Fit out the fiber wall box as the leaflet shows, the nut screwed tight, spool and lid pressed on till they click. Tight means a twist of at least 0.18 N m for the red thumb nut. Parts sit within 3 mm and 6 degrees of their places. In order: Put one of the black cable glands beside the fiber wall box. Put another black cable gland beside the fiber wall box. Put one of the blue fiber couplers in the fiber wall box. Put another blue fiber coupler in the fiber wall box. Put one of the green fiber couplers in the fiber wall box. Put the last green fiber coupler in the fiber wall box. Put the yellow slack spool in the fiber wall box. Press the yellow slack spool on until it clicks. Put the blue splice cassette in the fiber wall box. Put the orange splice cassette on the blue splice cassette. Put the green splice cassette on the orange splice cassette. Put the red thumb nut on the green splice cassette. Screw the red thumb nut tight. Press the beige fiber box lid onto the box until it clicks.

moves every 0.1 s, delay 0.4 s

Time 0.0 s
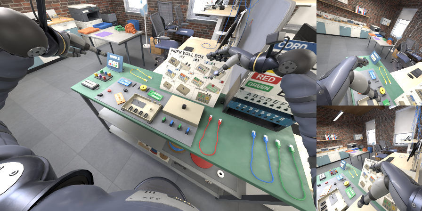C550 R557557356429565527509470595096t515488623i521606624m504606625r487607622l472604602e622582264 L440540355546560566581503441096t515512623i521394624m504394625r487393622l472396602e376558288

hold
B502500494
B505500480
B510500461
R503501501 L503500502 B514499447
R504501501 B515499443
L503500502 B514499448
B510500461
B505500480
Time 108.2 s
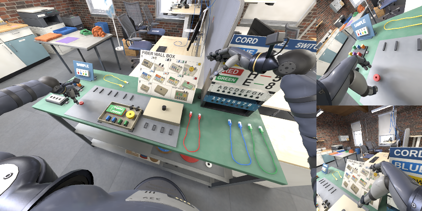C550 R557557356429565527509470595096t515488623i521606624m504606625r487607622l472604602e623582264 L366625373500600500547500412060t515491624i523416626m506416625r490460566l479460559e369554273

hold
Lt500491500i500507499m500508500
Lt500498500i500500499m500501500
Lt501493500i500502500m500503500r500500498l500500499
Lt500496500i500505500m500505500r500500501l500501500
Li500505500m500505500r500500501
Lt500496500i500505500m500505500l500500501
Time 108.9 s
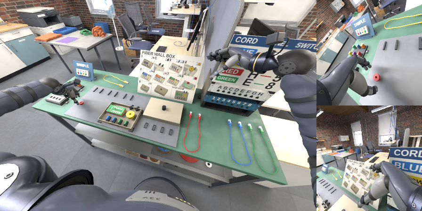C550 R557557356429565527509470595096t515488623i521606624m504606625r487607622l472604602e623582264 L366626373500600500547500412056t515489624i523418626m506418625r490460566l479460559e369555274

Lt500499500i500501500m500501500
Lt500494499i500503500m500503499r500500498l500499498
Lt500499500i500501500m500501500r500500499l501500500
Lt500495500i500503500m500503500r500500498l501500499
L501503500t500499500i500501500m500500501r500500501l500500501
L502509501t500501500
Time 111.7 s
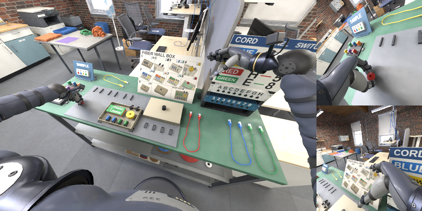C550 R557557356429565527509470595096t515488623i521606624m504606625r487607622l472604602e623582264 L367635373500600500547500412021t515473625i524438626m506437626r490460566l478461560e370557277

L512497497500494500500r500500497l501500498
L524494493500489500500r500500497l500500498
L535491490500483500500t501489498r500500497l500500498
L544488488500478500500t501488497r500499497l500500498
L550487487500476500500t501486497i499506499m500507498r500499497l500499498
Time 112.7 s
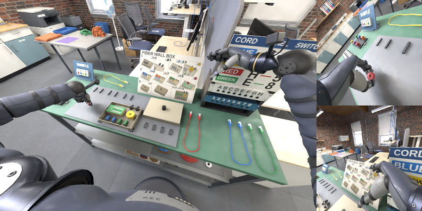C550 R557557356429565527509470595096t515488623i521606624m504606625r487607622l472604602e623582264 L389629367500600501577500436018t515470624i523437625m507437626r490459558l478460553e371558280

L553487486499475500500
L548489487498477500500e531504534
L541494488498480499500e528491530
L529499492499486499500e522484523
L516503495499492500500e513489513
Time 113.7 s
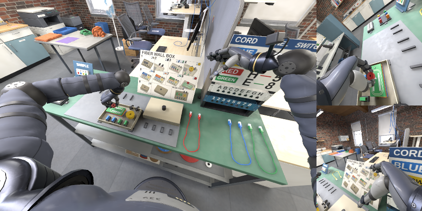C550 R557557356429565527509470595096t515488623i521606624m504606625r487607622l472604602e622582264 L434621354500600500600500505018t515471624i523437625m506438625r490457556l478458551e395559311

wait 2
L500503500499500500500
L499506501498500500500e502497502
L499507501e503494503
L500507501e502496502
L500508500
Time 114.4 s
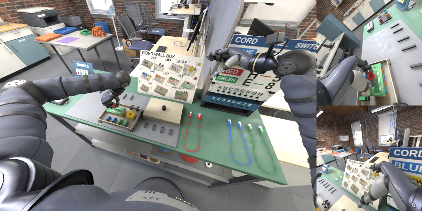C550 R557557356429565527509470595096t515488623i521606624m504606625r487607622l472604602e622582264 L434621354500600500600500505018t515471624i523437625m506438625r490457556l478458551e395558311

L500509499
L500507499
Lt500486496
hold
hold
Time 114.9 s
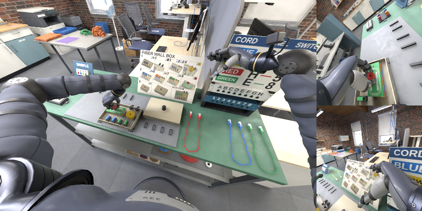C550 R557557356429565527509470595096t515488623i521606624m504606625r487607622l472604602e622582264 L433625355500600498600500505018t515471624i523437625m506438625r490457556l478458551e396557312

L500501500501511500500
L500501499502524500500
L499501499502539499500
L499502500501550499500e473492475
L500501500500554500500
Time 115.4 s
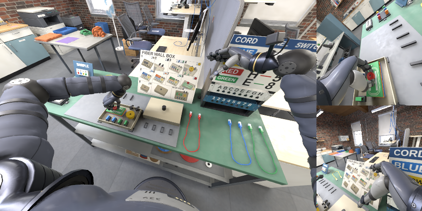C550 R557557356429565527509470595096t515488623i521606624m504606625r487607622l472604602e622582264 L434626355500600498600500503018t515471624i523438625m506438625r490457556l478458551e397558313

L500501500500555500500
L500501500500556500500
L500501500500556500500e471495457
L500501500501552500500
L500501499501547499500
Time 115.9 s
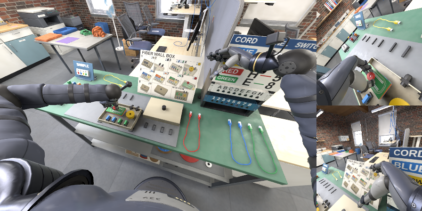C550 R557557356429565527509470595096t515488623i521606624m504606625r487607622l472604602e622582264 L434626355500600499564499423018t515471624i523438625m505438625r490457556l478458551e382554298

L500502499500542499500
L500501500500537499500
L500501500500533499500
L500501500501532500500
L500501500501532500500
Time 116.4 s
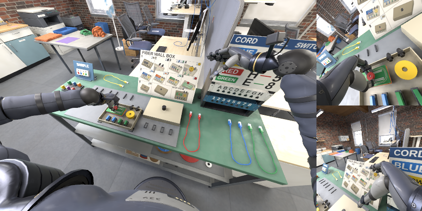C550 R557557356429565527509470595096t515488623i521606624m504606625r487607622l472604602e623582264 L434626355500600499486499401018t515471624i523438625m505438625r490457556l478458551e372553282

L500501500500532500500
L500501500500532499500
L500502500500534499500
L500501500500538500500
L501501500500541500500
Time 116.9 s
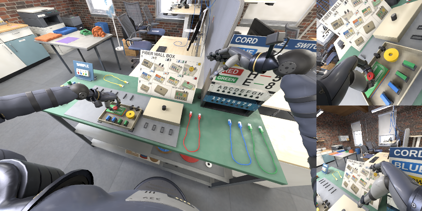C550 R557557356429565527509470595096t515488623i521606624m504606625r487607622l472604602e623582264 L434626355499600500432499427018t515471624i523438625m505438625r490457556l478458551e370553278

L501501500500546500500
L501501500499552500500t499486496m501506498
L501501500499555500500e530503542
L501501500499555500500
L501501500500556500500
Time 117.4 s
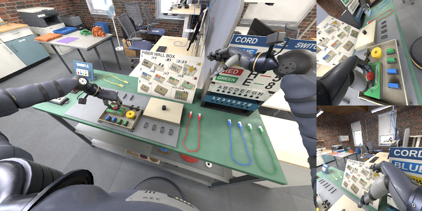C550 R557557356429565527509470595096t515488623i521606624m504606625r487607622l472604602e623582264 L434626355499600500401499486018t515471624i523438625m505438625r490457556l478458551e374554286

L501501500500555500500e535499535
L501501500499547500500
L501501500499535501500
L501501500500520501500
L501501500500508500500
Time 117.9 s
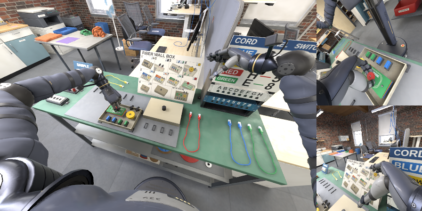C550 R557558356429565527509470595096t515488623i521606624m504606625r487607622l472604602e623582264 L434627355500600501435500576018t515471624i523438625m507438625r490457556l478458551e389557306

hold
L501501500
Lt499487497i499505499m499505498
L501501500500499500500t500495499i500502500m500502499
L501501500500497500500t500501500i500499500m500499500
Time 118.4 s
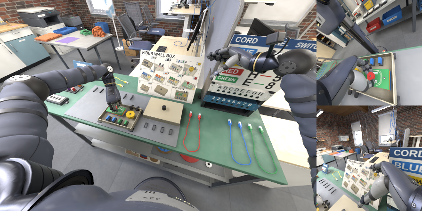C550 R557557356429565527509470595096t515488623i521606624m504606625r487607622l472604602e623582264 L434626355500600500473500596018t515471624i524438625m507438625r490457556l478458551e398555314

L501501500500491500500t500502500i500498500m500498500e497497498
L501501500500482500500t500503500i500497500m500497500
L500500500500468500500t500503500i500496500m500496500
L499500499500454500500t500504500i500495500m500494500r500500503l501502502
L498499500500447500500t500502500m500495500r500501504l501503503e467497468
L498499500500445500500r500502507l500502505
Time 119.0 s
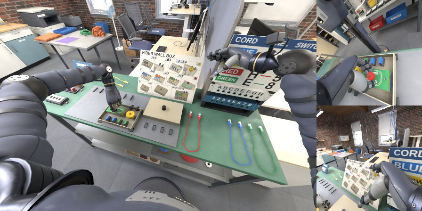C550 R557557356429565527509470595096t515488623i521606624m504606625r487607622l472604602e622582264 L434627355500600500464500593022t515474624i524436625m506436625r490457556l478458551e397555313

L499498500501444500500
L500498500501444500500r499499503l501500503
L500498499501449499500r500500502l501500502
L500499499501454499500r500500502
L500499500501458500500l500500502
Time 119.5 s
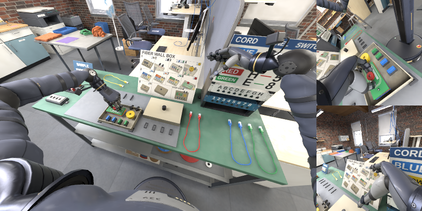C550 R557557356429565527509470595096t515488623i521606624m504606625r487607622l472604602e623582264 L434627355499600499405499531032t515477624i524430625m507430625r490459562l478461555e384555300

L501499500501463500500r500501501
L501499500500467499500r500501501
L501500499500468499500
L500500499500468500500
L500500500500468500500
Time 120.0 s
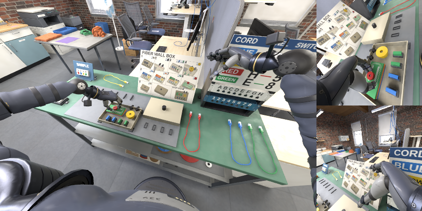C550 R557557356429565527509470595096t515488623i521606624m504606625r487607622l472604602e623582264 L433626355499600500415499447032t515477624i524430625m507430625r490459565l479461559e372554282

L500499501500468500500e501498504
L501499501500467500500
L500499501501461500500
L500500500501456500500
L500499501500451500500e518500536
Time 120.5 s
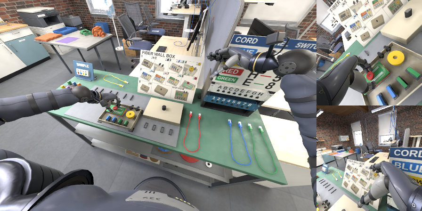C550 R557557356429565527509470595096t515488623i521606624m504606625r487607622l472604602e623582264 L434627354500600499464499407032t515477624i524430625m507430625r490460566l479461559e370554278

L500500501499447501500
L501499501500445501500
L501500500499444501500
L500500500499444501500
L500500499499445501500e533506533
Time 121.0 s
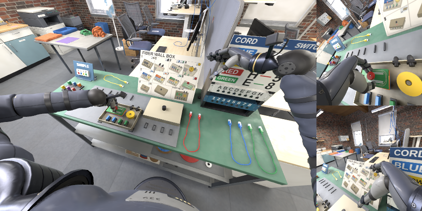C550 R557557356430566527509470595096t515488623i521606624m504606625r487607622l472604602e623582264 L434626355501600500536500407032t515477624i524430625m507430625r490460566l479461559e375554288

L501500499499454500500
L501500500499465500500
L500500499498480500500
L500500499499493500500
hold
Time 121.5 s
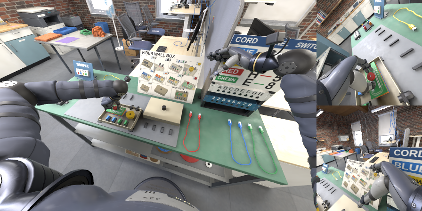C550 R557557356429566527509470595096t515488623i521606624m504606625r487607622l472604602e622582264 L434626355500600501598500480032t515477624i524430625m507430625r490460566l479461559e391557308

hold
L500500500t500497500i500503500m500503500
Lt500494500i500505500m500505500
Li500505500m500505500
Lt500495500i500505500m500505500
Lt500496500i500506500m500505500
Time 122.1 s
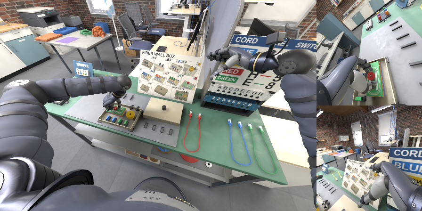C550 R557557356429565527509470595096t515488623i521606624m504606625r487607622l472604602e623582264 L434626355500600500600500505032t515477624i524430625m507430625r490460566l479461559e396559312

Lt500498499i500502499m500501499
Lt500492497i499503498m500503498r500500498l500499499
Lt501486496i498505498m499505497r500500497l501500497
Lt501486496i499507498m499506498r500500497l501500497
L500499500500509500500i499507498r500500497l501500497
L500499499500521500500m500507498r500500497
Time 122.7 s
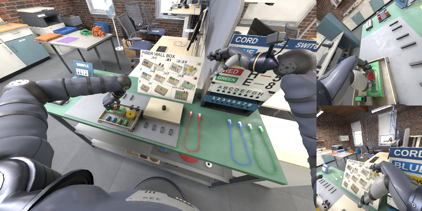C550 R557557356429565527509470595096t515488623i521606624m504606625r487607622l472604602e623582264 L434626355500600500600500505021t515472625i524436626m507435625r490460566l479461559e396559312

L499499499500535500500r500500497l500500498
L499500499500547500500t500491498i499505499m500504499r500500497l500500498e474490477
L500500499500553500500l500499498
L500499499500555500500t499489497i499506498m500505498r500499497l500499498
L500500500501555499500t499488497i499507498
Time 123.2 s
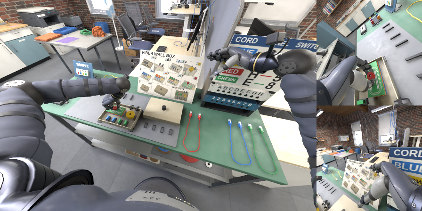C550 R557557356429565527509471595096t515488623i521606624m504606625r487607622l472604602e622582264 L434626354500600500599500484019t516470624i524436625m506436625r490460561l479461555e394558310

L500500499501555499500t499487496i499508498m500506497l500499499
L500499499501552500500i499507498r499499499l500499499
L500500499500547500500
L500500499500543499500r500499499l500499499
L500499500500538499500
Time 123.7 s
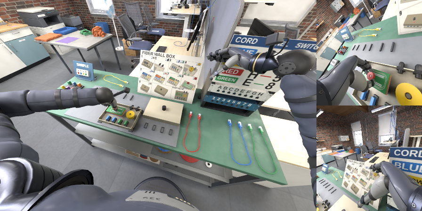C550 R557557356429565527509470595096t515488623i521606624m504606625r487607622l472604602e623582264 L434626354500600499532500405019t515470624i524436625m506436625r491459557l479459552e376555289

L500499500500534499500
L500500500500532499500r499498500
L500500500500531499500t500489497i499506498
L500499500500531499500t500488497
L500499500500532500500t500490497m500506498e504498511
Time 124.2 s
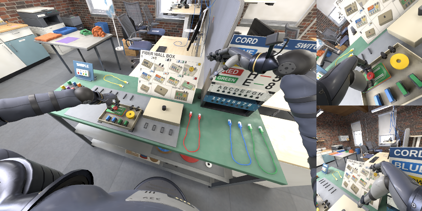C550 R557557356429565527509470595096t515488623i521606624m504606625r487607622l472604602e623582264 L434626354499600499462499407019t515470624i524436625m506436625r490458556l478458551e371554278

L500500500500534500500t500492498i499504499m501504499
L500500500500537500500
L501499500500540499500t500490498i499505499m500505499
L501500500500545499500t500490497m500505498
L501500500500551500500t500489497
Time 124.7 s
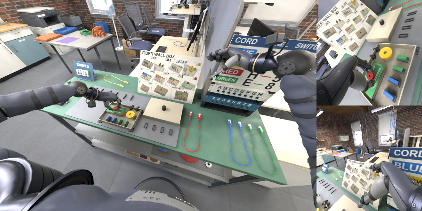C550 R557558356429565527509470595096t515488623i521606624m504606625r487607622l472604602e623582264 L434627354499600499417499444019t515470624i524437625m506436625r490457556l478458551e371554279

L501500500500555500500t500487496i499506498m500505498e528504540
L501500500500556500500t500486496m500506498
L501499500500555500500
L501500499500555501500m500505498e534497534
L501500499500548501500
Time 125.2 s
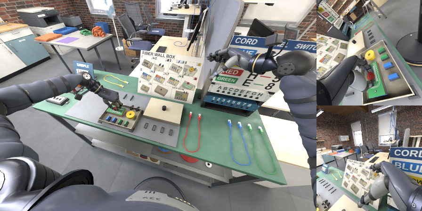C550 R557558356430566527509470595096t515488623i521606624m504606625r487607622l472604602e623582264 L434627354500600500403500523019t515471624i523437625m506436625r489457556l478458551e379556293

L501499499500536501500
L501499499500521501500
L501499499500509501500
hold
hold
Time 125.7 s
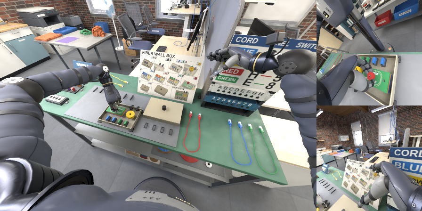C550 R557557356429566527509471595096t515488623i521606624m504606625r487607622l472604602e623582264 L434626354501600500461500592019t516471624i523437625m506437625r489457556l478458551e395556311

L501499499500499501500t499487497m500504499
L500499499500496501500t499494498i500503499m500502499
L500500499501488501500t500501500i500499500m500499500
L500500499501479501500t500502500i500498500m500498500e489498492
L500499500500465500500t500502500i500497500m500497500
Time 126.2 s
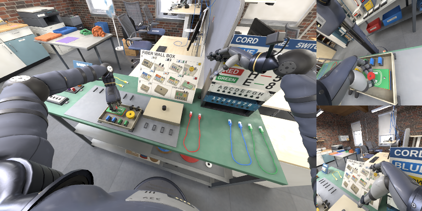C550 R557557356429566527509471595096t515488623i521606624m504606625r487607622l472604602e623582264 L434626354501600500473501596019t516471624i523437625m506437625r489457556l478458551e398556313

L500500500500452500500t500503500i500496500m500496500
L498501499500446500500t500503500e467497468
L498500499500444500500i500497500m500497500r500502502l500502502
L499499500501444500500m500498500r500501503l500501503
L500499500501445500500r500502506l501502506
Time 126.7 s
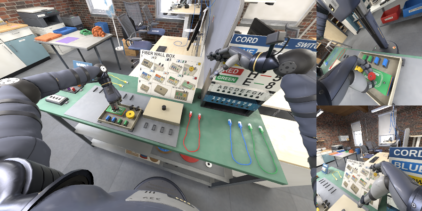C550 R557557356429565527509471595096t515488623i521606624m504606625r487607622l472604602e622582264 L434625355500600500437500578025t516474624i524434625m506434625r489457556l478458551e393555310

L500499499501450500500m500499500r500500504
L499500499501454500500r500500504l500500503
L499500500501459500500r500500502l500500502
L500500500501464499500r500500502
L501499500500467499500
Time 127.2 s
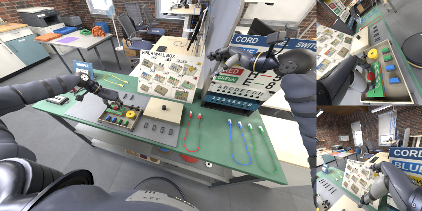C550 R557557356429565527509470595096t515488623i521606624m504606625r487607622l472604602e623582264 L434626355499600499401499488031t515477624i524430625m506430625r490459561l478460556e377554290

L501500499500468500500r500501501l501500501
L501500499500469500500r500501501
L500500500500469500500e499498500
L500499501500468500500r500501501l500500501
L501499501501465500500
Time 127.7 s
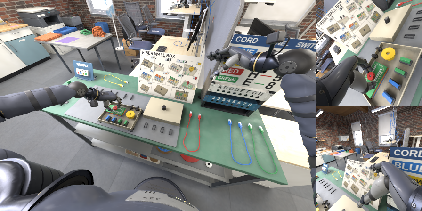C550 R557557356429565527509470595096t515488623i521606624m504606625r487607622l472604602e623582264 L434626354500600499432499427032t515477624i524430625m506430625r490458564l478461558e370553278

L500501500500459500500
L500500501500453500500
L500500501500448501500e520502539
L501499501500446501500
L501499501500445501500
